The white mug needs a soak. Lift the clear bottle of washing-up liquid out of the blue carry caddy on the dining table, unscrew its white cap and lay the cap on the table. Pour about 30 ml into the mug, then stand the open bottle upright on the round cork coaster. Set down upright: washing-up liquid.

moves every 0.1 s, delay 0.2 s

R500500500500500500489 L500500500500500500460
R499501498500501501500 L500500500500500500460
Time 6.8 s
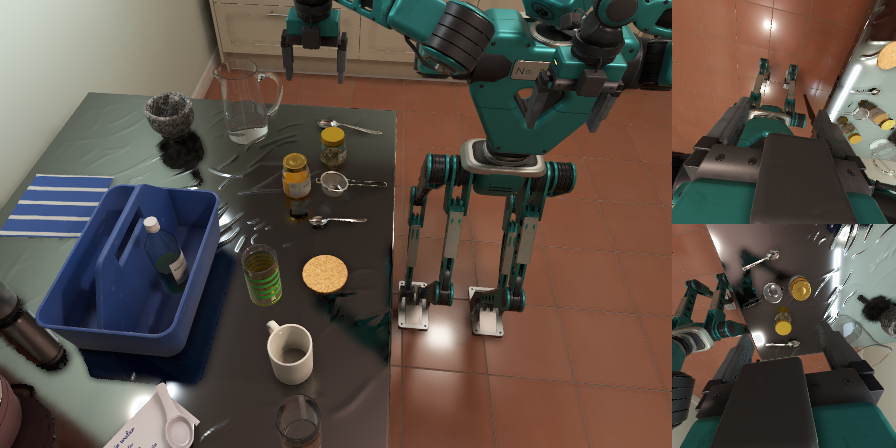C550 R487636461500600500401500510094e542588413 L594628412500600500401500510094e666588401

R497502495499503502500 L500500500500500500460
R493504490498506503500 L500500500500500500460
R488507485497508505500 L500500500500500500465
R485509480496511507500
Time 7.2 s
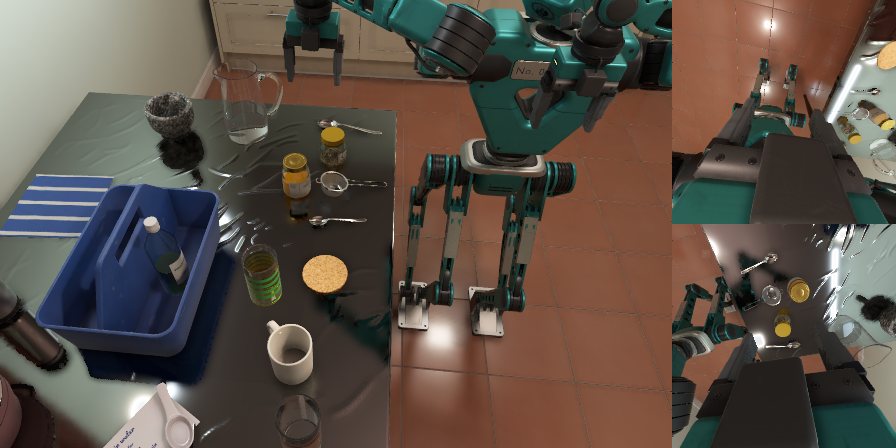C550 R486637460498600499401498513083e542589412 L594628412500600500401500510074e666588401

R483511476495514509500
R481511475494514509500
R481511475494514509500
R481511475495515509500
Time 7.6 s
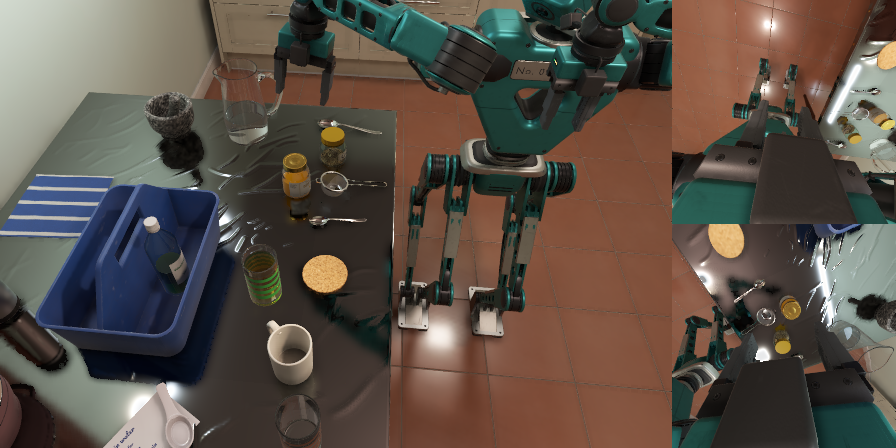C550 R479641451486599494406488531083e543595408 L594628412500600500401500510044e666588401

R481511475495515509500
R481511475494514509500
R481511476494514510500
R481511476495515510500
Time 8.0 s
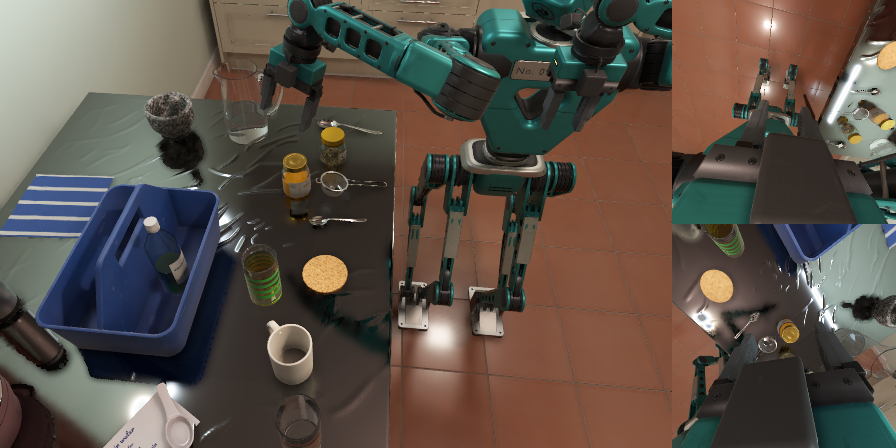C550 R471646439471595491417480553083e546604404 L594628412500600500401500510044e666588401

R481510476495515509500
R481510476494514509500
R481510476494514509500
R482510476494515509500
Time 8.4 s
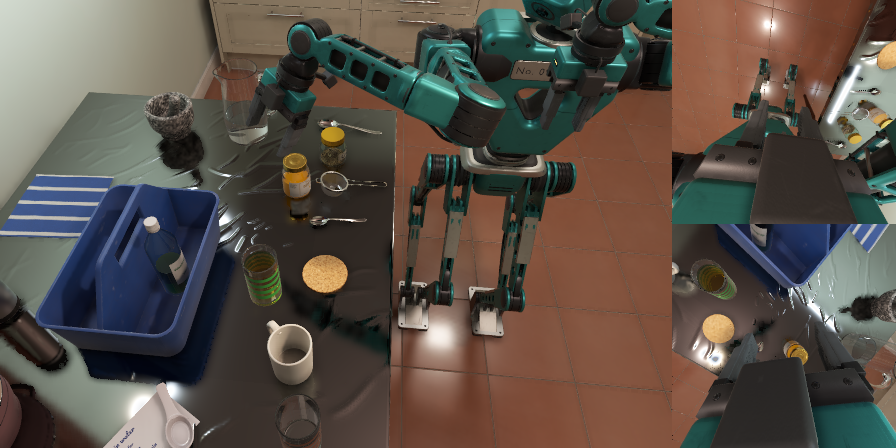C550 R462651429456590492435474571083e550614401 L594628412500600500401500510044e666588401

R482511476495515509500
R482510477495514510500
R481510477494514510500e505521499
R482510477494515509500e504519500
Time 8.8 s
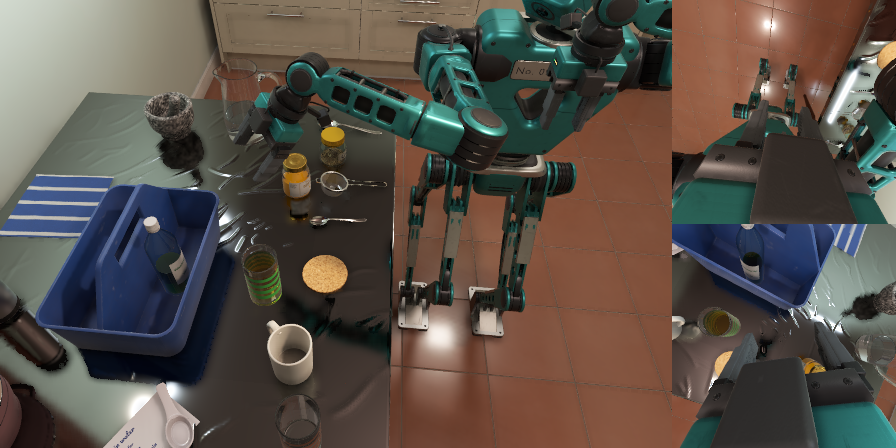C550 R453656417441581497459473587083e555628399 L594628412500600500401500510044e666588401

R482510477495515509500e500521501
R482510477495514509500e498521501
R482510478494514509500
R483511477494515509500
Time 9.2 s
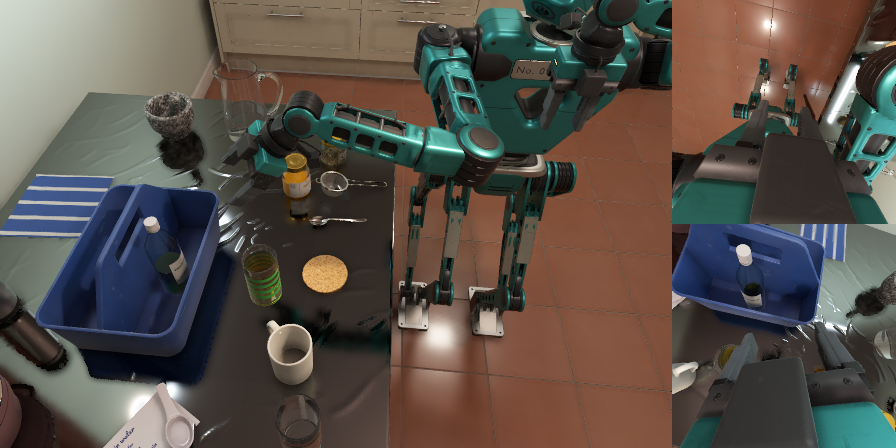C550 R446660408432573504480475595083e555634400 L594628412500600500401500510044e666587401

R482509477494515510500
R482510478494515510500
R483510478494515509500
R483510478494514509500 L500500500500507500500
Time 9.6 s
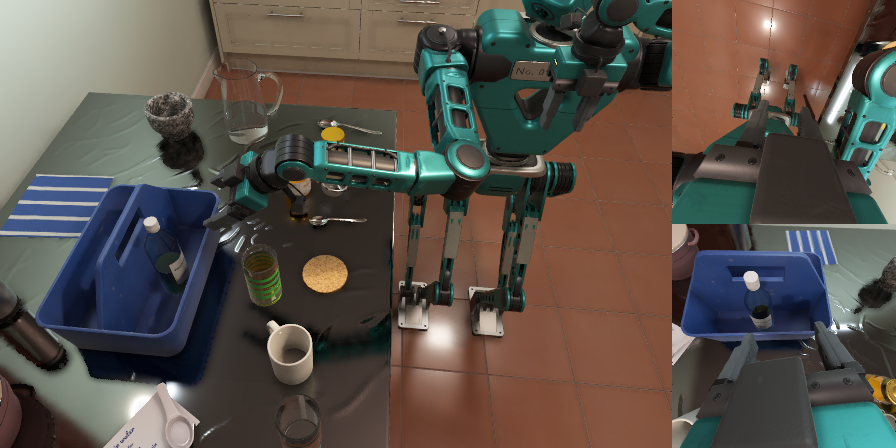C550 R438664398424564515505483598083e552644400 L594628412500600500401500510044e666588401

R483510478494514509500 L500500500500517500500
R484510479495514508500 L500500500500530500500
R486509481495512508500 L500500500500541500500e498504497
R490507486496509506500 L500500500500541500500e499500500
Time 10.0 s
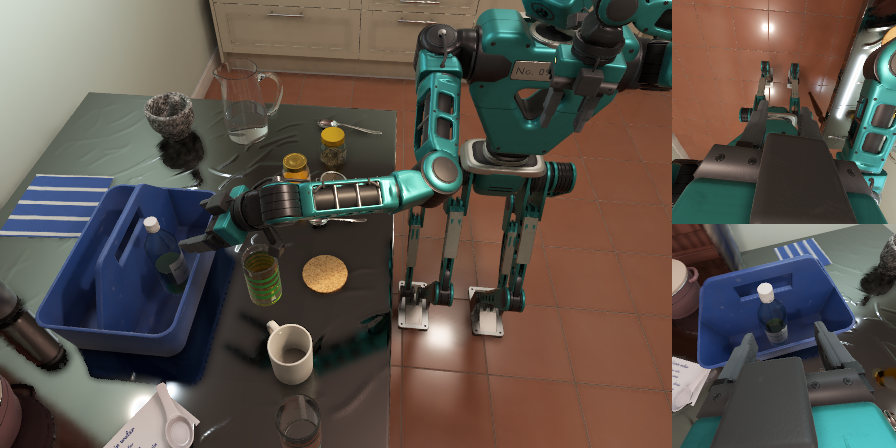C550 R431669388421555527528493596083e542652403 L594628412500600500404500528044e665589400

R494504491497506504500 L500500500500533500500
R497502495498503502500 L500501500500521500500
R499501497
hold
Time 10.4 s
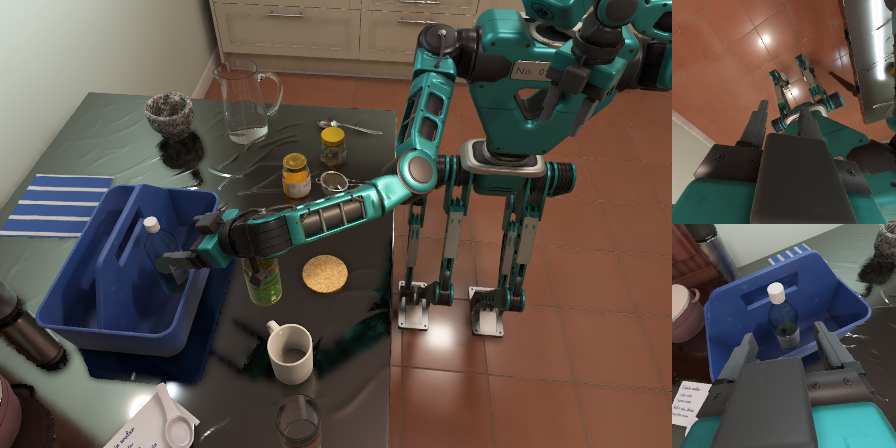C550 R427671383421550535540500592083e531653405 L594628412500600500432500574044e664592398

hold
R499501500
R497503502
R493507504
R488514506
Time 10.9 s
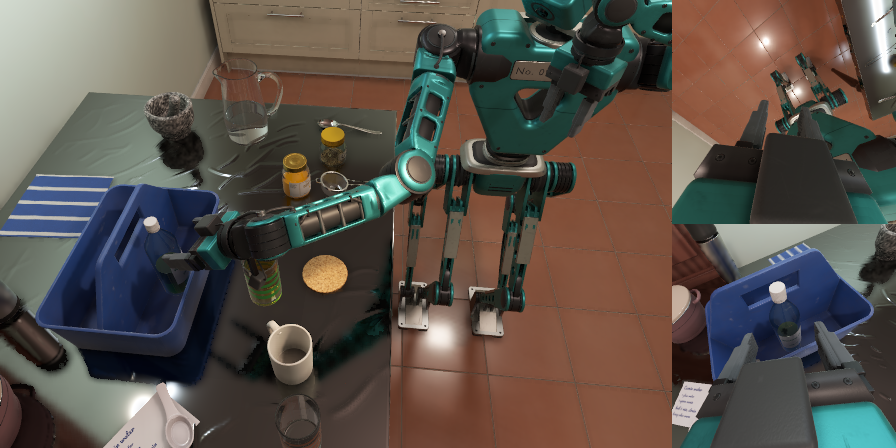C550 R426672383421550535540500591083e530652406 L594628412500600500435500576044e664592398

R483519508
R480521509
R481521509
R483520508
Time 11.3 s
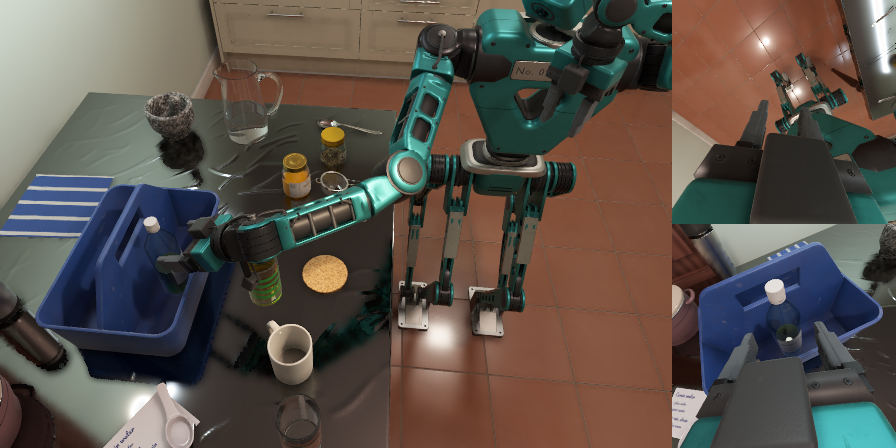C550 R421677385421550535540500591083e525655408 L594628412500600500435500576044e664592398

R485517507
R488513506
R490510504
R493507502
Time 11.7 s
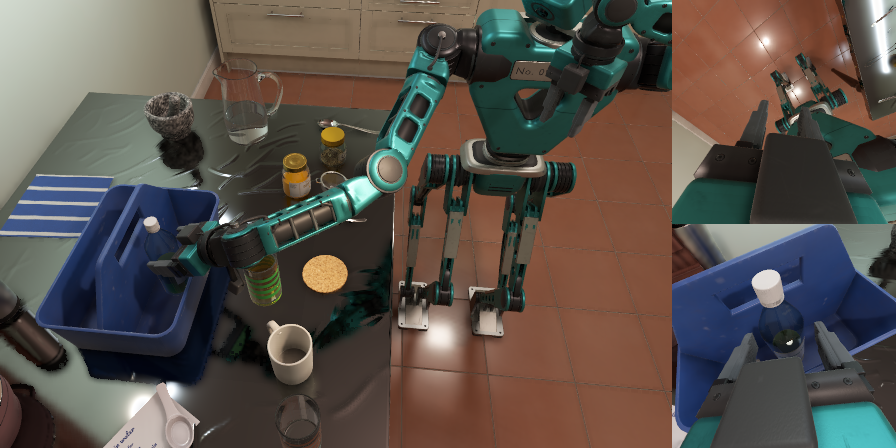C550 R414686389421550535540500591083e517657412 L594628412500600500435500576044e664592398

R495505502
hold
hold
hold
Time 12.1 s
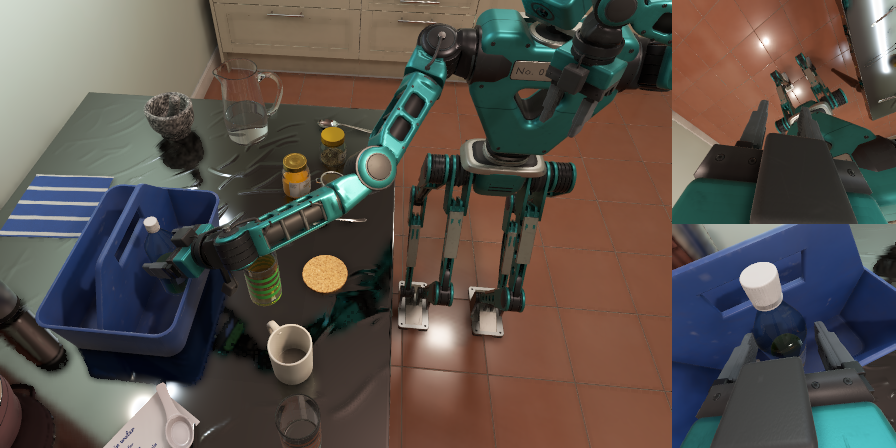C550 R410689390421550535540500591083e513657415 L594628412500600500435500576044e664592398

R500500500500500500492
hold
hold
R500500500500500500492
hold
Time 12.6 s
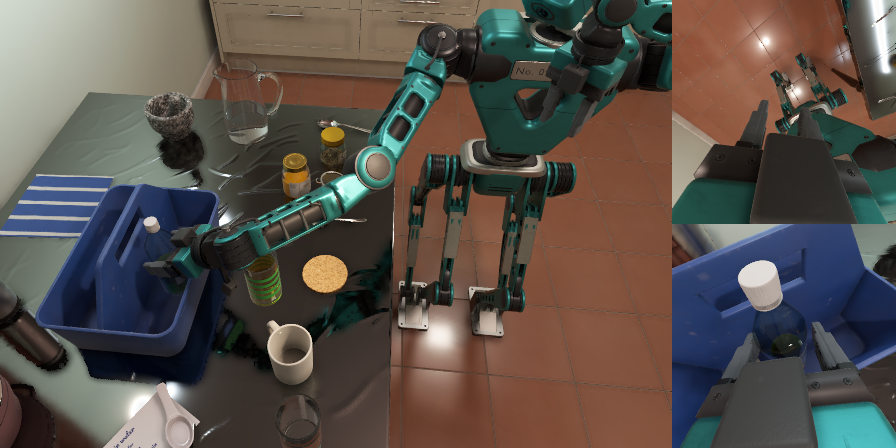C550 R410689390421550535540500592075e513657415 L594628412500600500435500576044e664592398

R500500500500500500492
hold
R500500500500500500492
hold
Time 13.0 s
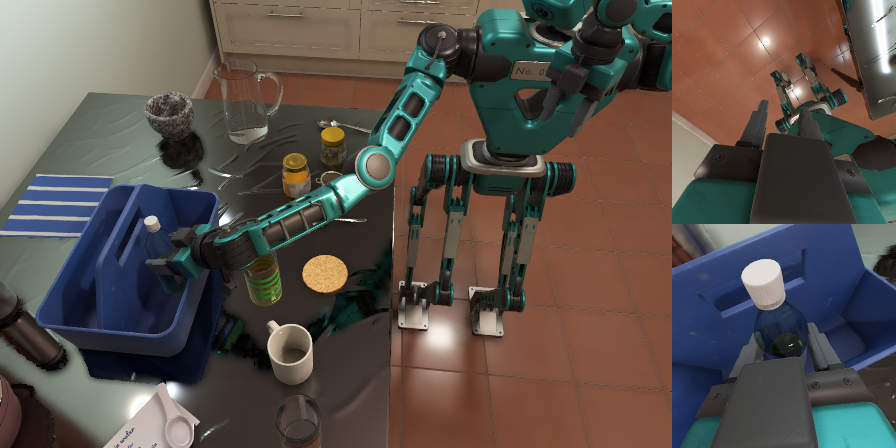C550 R410689390421550535540500592061e513657415 L594628412500600500435500576044e664592398

hold
hold
R500500500500500500492
hold
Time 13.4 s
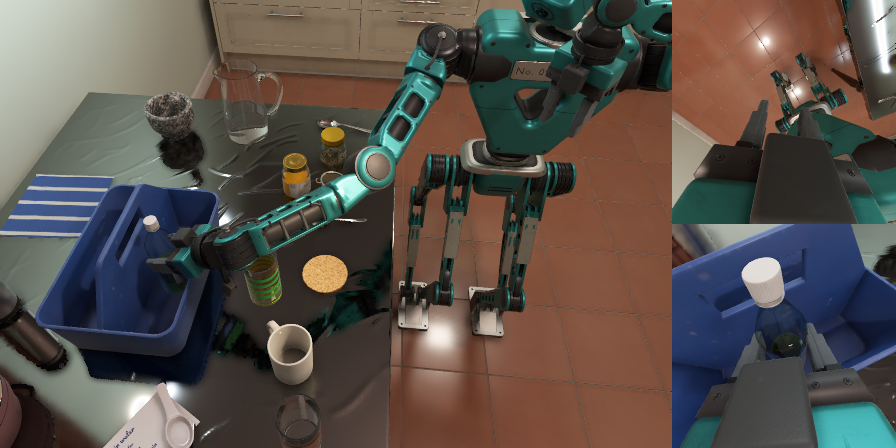C550 R410689390421550535540500592058e513657415 L594628412500600500435500576044e664592398

hold
hold
Re498503503
Re495507506
Re494509508
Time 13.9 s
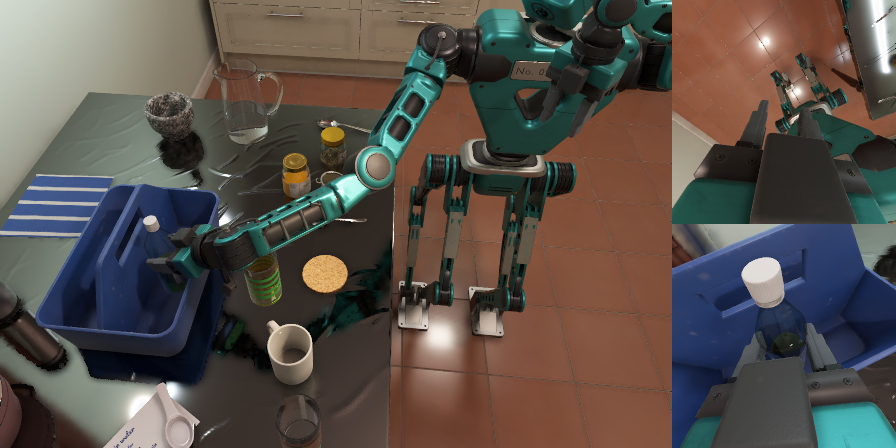C550 R410689390421550535540500592057e513657415 L594628412500600500435500576044e664592398

Re494508508
Re494507508
Re493507509
Re492506509
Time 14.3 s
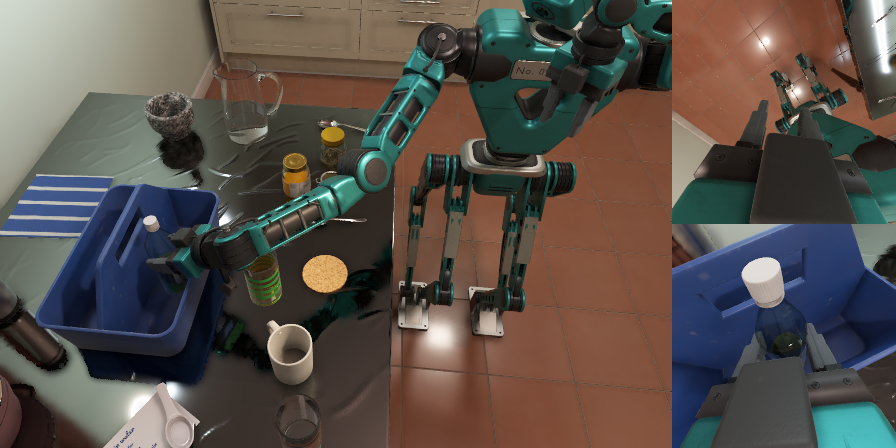C550 R410689390421550535540500592057e510661419 L594628412500600500435500576044e664592398

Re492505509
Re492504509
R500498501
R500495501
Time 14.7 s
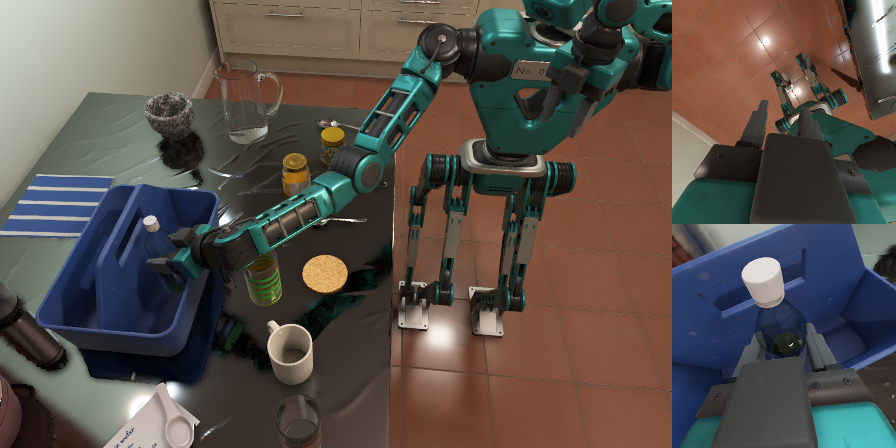C550 R410689390421550535540500592057e507663422 L594628412500600500435500576044e664592398

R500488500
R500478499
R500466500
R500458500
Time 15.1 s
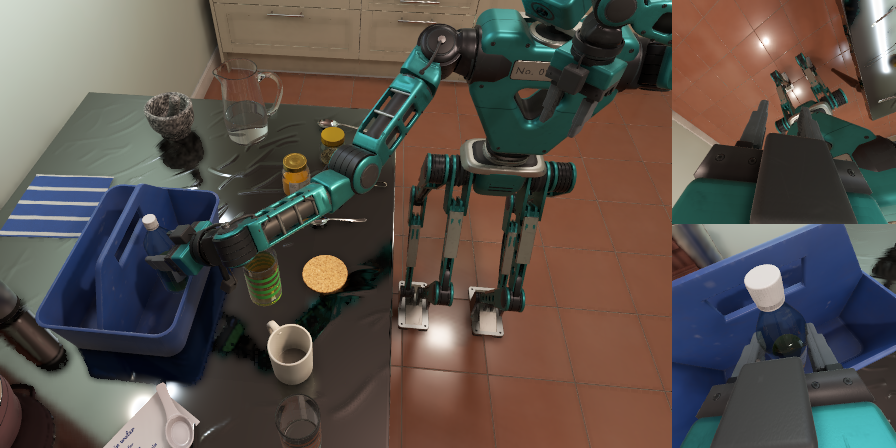C550 R410686390421550535540500592059e507663423 L594628412500600500435500576044e664592398

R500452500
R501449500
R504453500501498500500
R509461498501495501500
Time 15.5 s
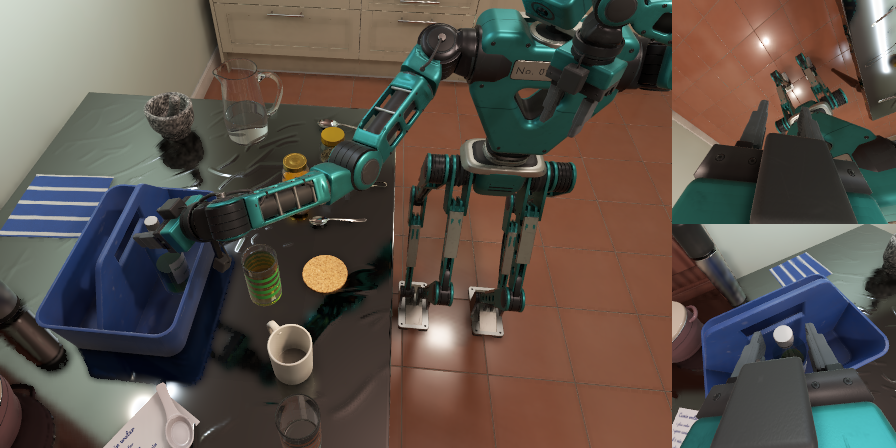C550 R410667390421550535540500592059e506658420 L594628412500600500435500576044e664592398

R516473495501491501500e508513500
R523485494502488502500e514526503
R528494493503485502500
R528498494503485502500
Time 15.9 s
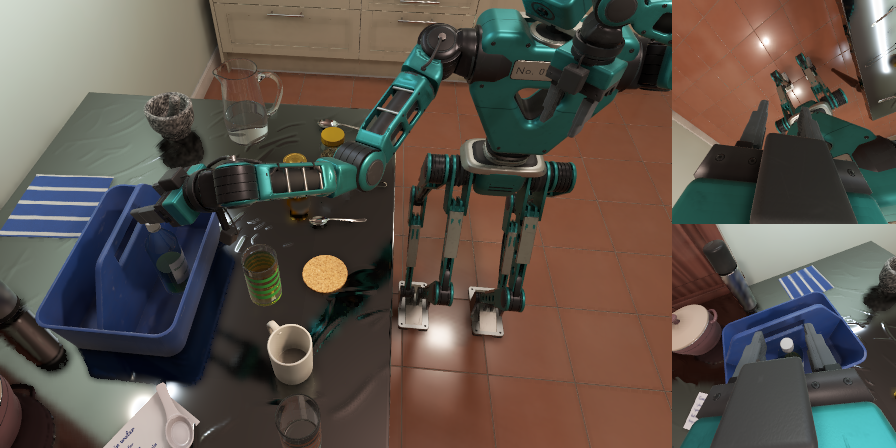C550 R417651389416548525528499596050e510661419 L594628412500600500435500576044e664592398

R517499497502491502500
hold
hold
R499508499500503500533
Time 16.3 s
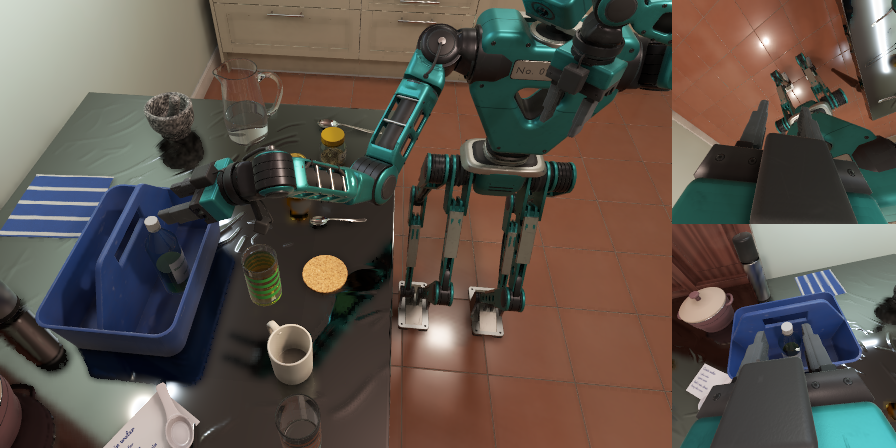C550 R425650387412546514514497599050e515669420 L594628412500600500435500576044e664592398

R499517499499506499500
R497531497498510498500
R495542497497514498500
R493545498498514498500
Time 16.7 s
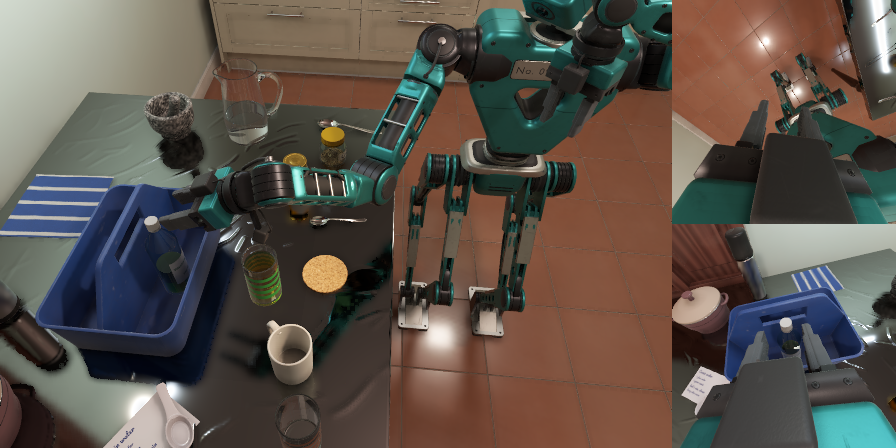C550 R425656386414547519520497598050e516670420 L594628412500600500435500576044e664592398

R490543500498512498500
R486536503498508499500
R483530506499504500500
R482524507
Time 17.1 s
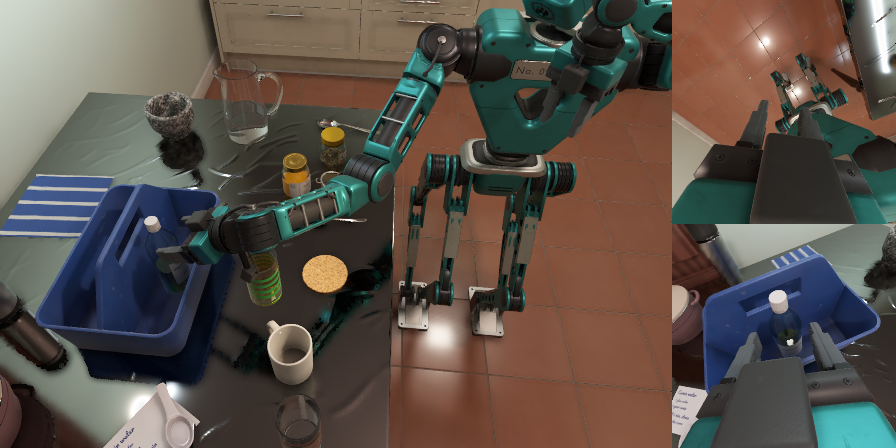C550 R421675386420550534538500592075e514667420 L594628412500600500435500576044e664592398

R483519507
R486515506
R489512505
R492508503
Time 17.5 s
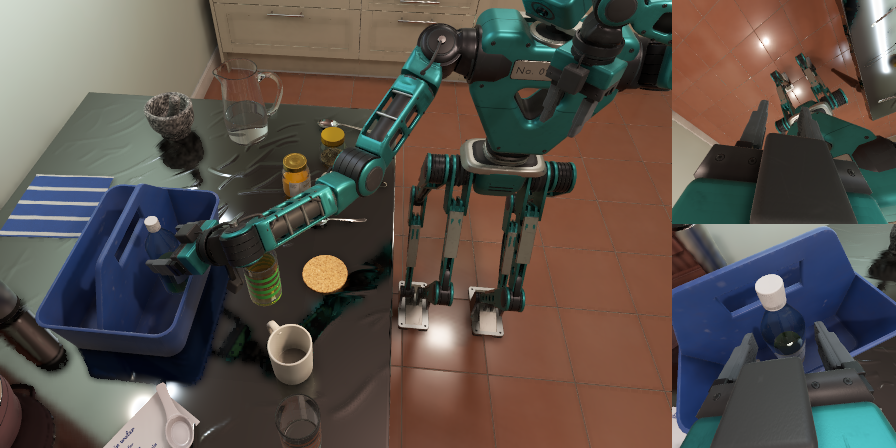C550 R413685389421550535541500591083e509664422 L594628412500600500435500576044e664592398

R495505502
R498502501
hold
hold
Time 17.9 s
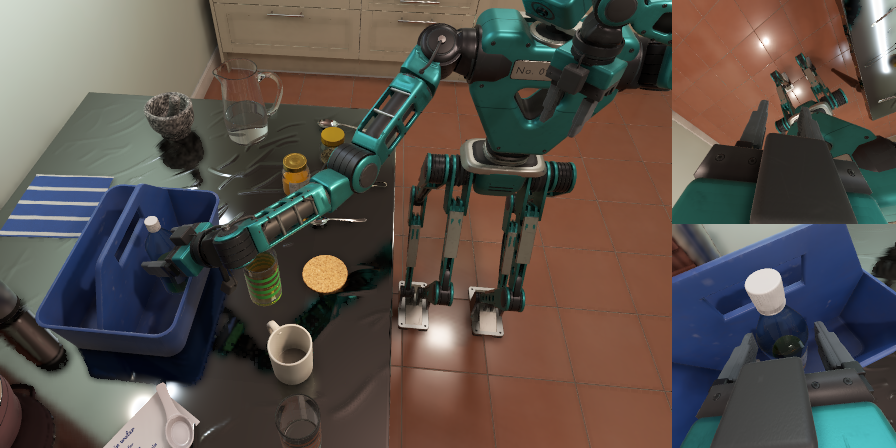C550 R410688390421550535540500591083e506663423 L594628412500600500435500576044e664592398

R500501500500500500492
hold
R500500500
R500499500500500500492
hold
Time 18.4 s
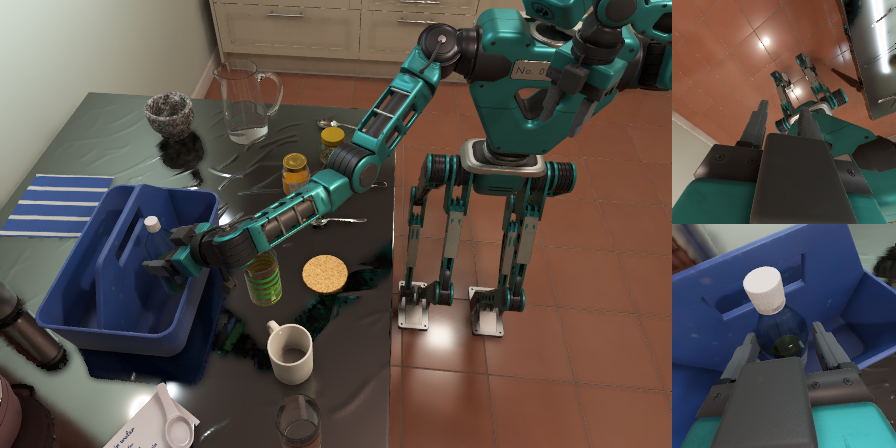C550 R410688390421550535540500592075e506663423 L594628412500600500435500576044e664592398

R500500500500500500492
hold
R500500500500500500492
hold
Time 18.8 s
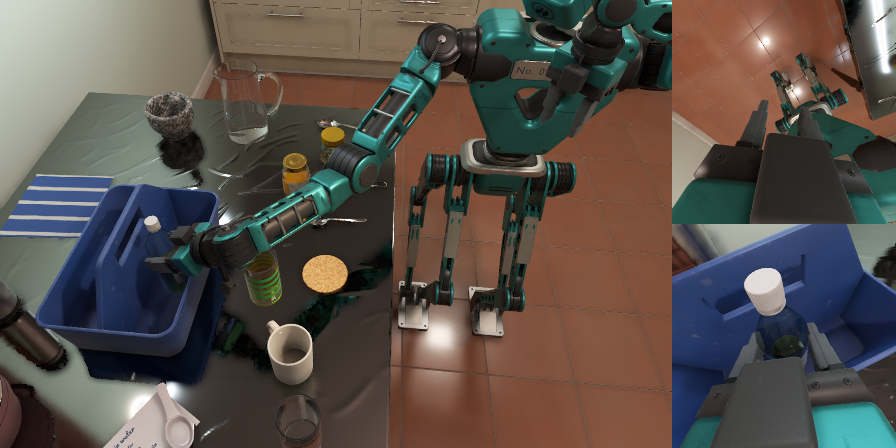C550 R410688390421550535540500591063e506663423 L594628412500600500435500576044e664592398

R500500500500500500492
hold
R500500500500500500492
hold
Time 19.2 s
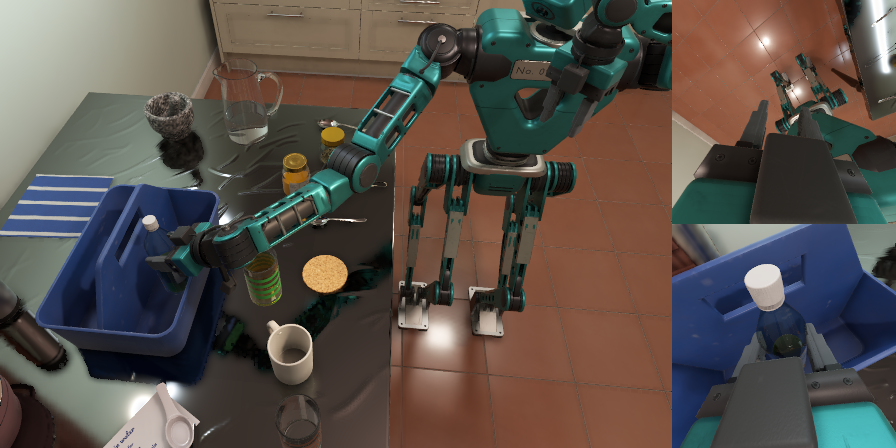C550 R410688390421550535540500591057e506663423 L594628412500600500435500576044e664592398

hold
R500498500
R500493500
R500482500
R500472500500500500500
R500462500
R500453499
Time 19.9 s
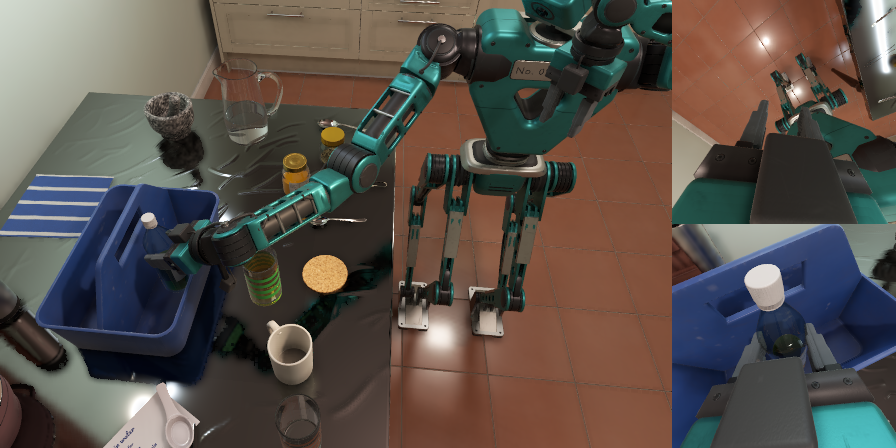C550 R410685390421550535540500592057e506663423 L594628412500600500435500576044e664592398

R501449500
R502449500500499501500
R507457499501496501500
R513467497501493501500
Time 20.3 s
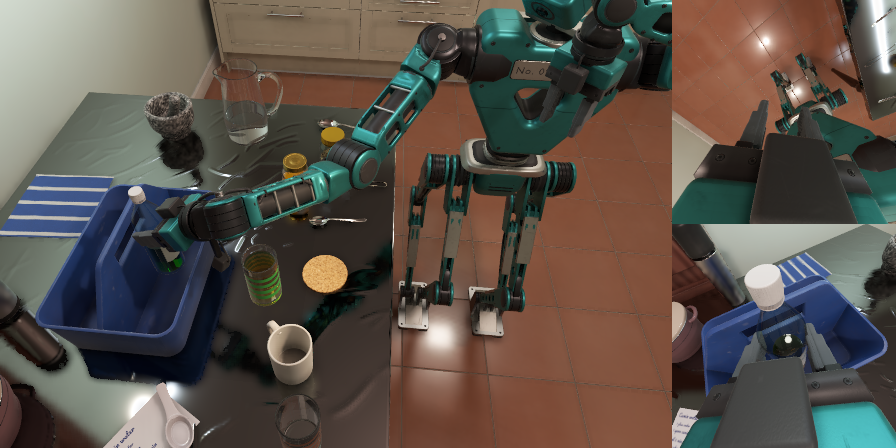C550 R410666390421550535540500592057e505657420 L594628412500600500435500576044e664592398

R521481495502489502500
R527490494503485503500
R531496493503483503500
R533498493503483502500
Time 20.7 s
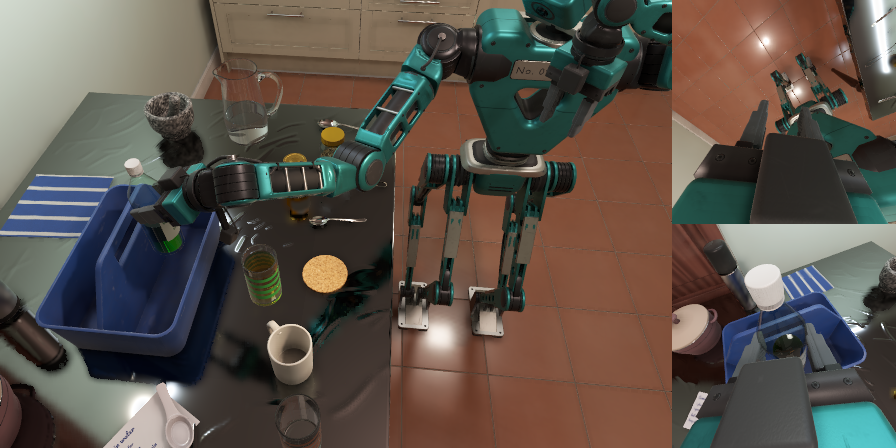C550 R417651389416548524527498596057e511663419 L594628412500600500435500576044e664592398

R534499493503483502500
R533499492503482503500
R533499492504482503500
R534499492504482502500 L500500500
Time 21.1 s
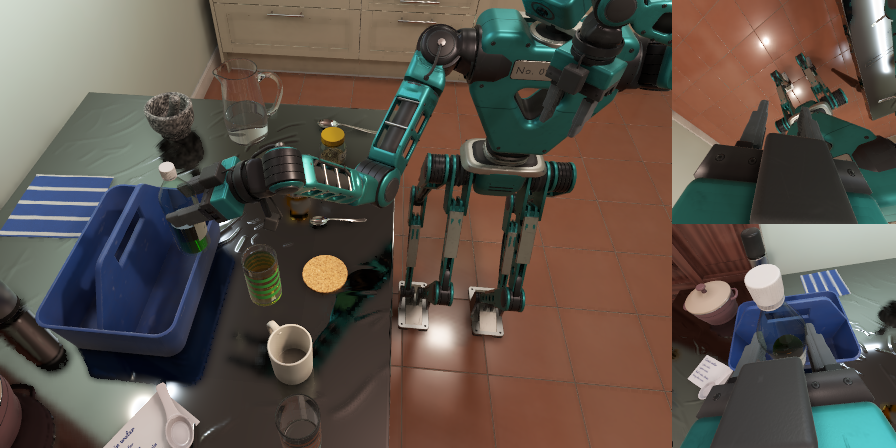C550 R432650386411545503501495600057e521677423 L594628412500600500435500576044e664592398

R535499492503482502500 L497501498
R535499492503482503500 L494501495500500501500
R534499492503483503500 L489502490500500503500
R535499492503483502500 L484503485500500504500
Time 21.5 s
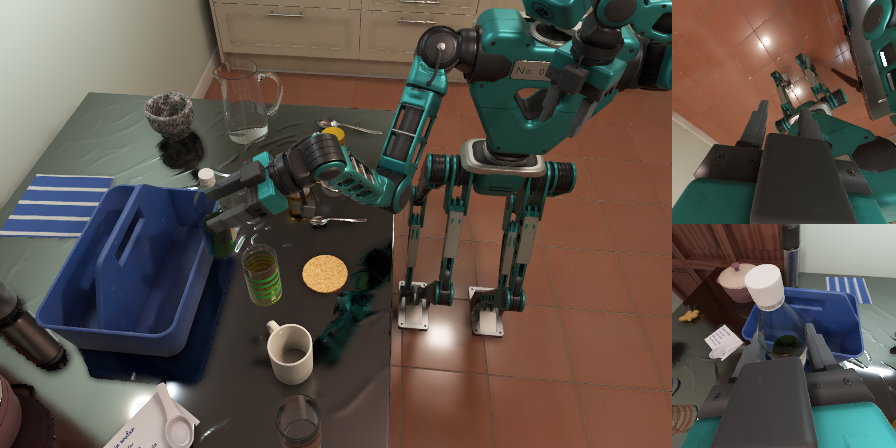C550 R445650383411543483477490597057e526683427 L594628412500600500435500576044e664592398

R536499492503482502500 L479504482500500504500
R536500492503482502500 L476504479499500505500
R537502492503482502500 L475504478499500505500
R539504492503482502500 L476505478500500505500
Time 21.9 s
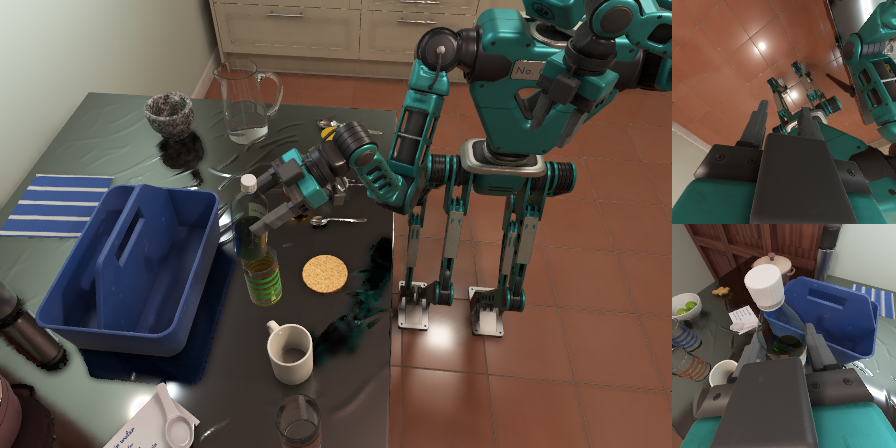C550 R461650379417541462452484586057e532689431 L587630406495600500435496576044e660595396

R541506492503482503500 L476505479500500506500
R543508492503482503500 L476504479499500506500
R544509492503482502500 L475504479499500505500
R544510492503482502500 L475504479499500505500
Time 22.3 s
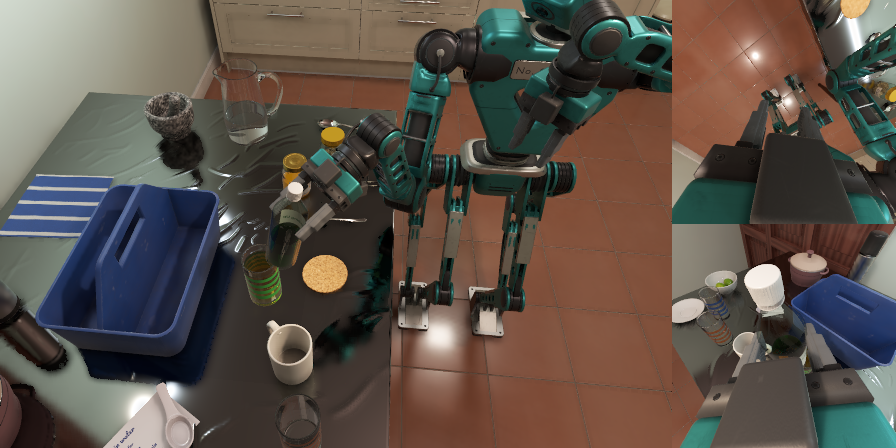C550 R478652376429541442431478569057e537694437 L576632396487599500435491576044e654598395

R545510492503482502500 L475504478499500505500
R546510493503482502500 L476504478500500505500
R545510493503482502500 L476504479500500506500
R545510493503481502500 L476504479499500506500
